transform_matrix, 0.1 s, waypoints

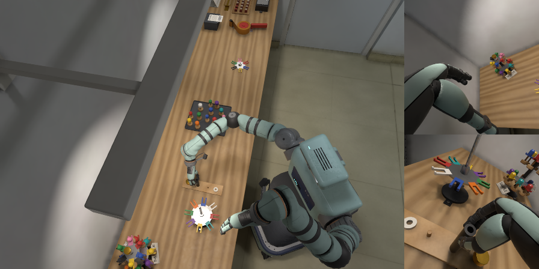R 547 -268 86, -25 19 -95, 62 79 0, 16, tips 13 24 104, 18 52 106, 3 53 105. L 486 111 641, 0 0 -100, -100 0 0, 81, tips 13 10 103, 18 -89 104, 3 -90 105. Base. Camera 595 250 1498, -10 -49 -87, -95 30 -6
right matrix: -0.746 0.617 -0.250 0.547 0.586 0.787 0.191 -0.268 0.315 -0.004 -0.949 0.086; gripper: 0.016; thumb: 0.013 0.024 0.104; index: 0.018 0.052 0.106; middle: 0.003 0.053 0.105
left matrix: 0.000 -1.000 0.001 0.486 -1.000 0.000 0.001 0.111 -0.001 -0.001 -1.000 0.641; gripper: 0.081; thumb: 0.013 0.010 0.103; index: 0.018 -0.089 0.104; middle: 0.003 -0.090 0.105
base: 0.000 0.000 0.000

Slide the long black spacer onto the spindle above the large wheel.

right matrix: -0.747 0.616 -0.251 0.547 0.587 0.788 0.187 -0.268 0.313 -0.008 -0.950 0.086; gripper: 0.000; thumb: 0.013 0.025 0.104; index: 0.018 0.048 0.105; middle: 0.003 0.048 0.105
left matrix: 0.001 -1.000 -0.001 0.486 -1.000 -0.001 0.000 0.111 0.000 0.001 -1.000 0.641
base: 0.000 0.000 0.001
